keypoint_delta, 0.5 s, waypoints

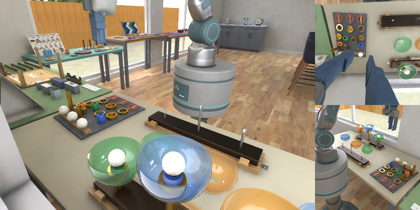R -212 93 740, 0 100 0, 56 0 -83, 36. Base. Camera 484, 0 44 90, 100 -1 0

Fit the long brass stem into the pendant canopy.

R335551594492499497502500505 B500500500
